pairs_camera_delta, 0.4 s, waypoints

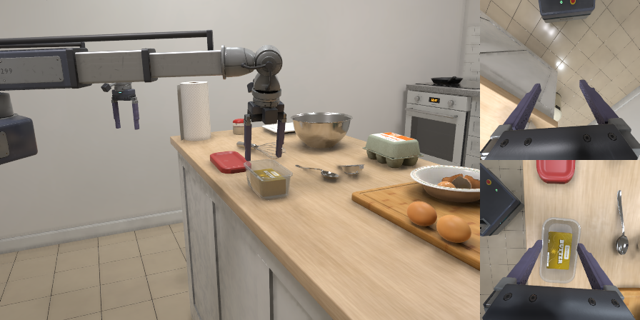R 60 -16 1036, -2 89 47, 96 -11 25, 72. L -430 -131 1550, 4 96 26, -90 -8 42, 80. Camera 352, -4 -96 -26

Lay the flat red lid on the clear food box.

R: position x=-33 y=-33 z=+142 rotation rx=-7.4 ry=-1.4 rz=-2.4 grip=-40 | L: position x=+0 y=-1 z=+0
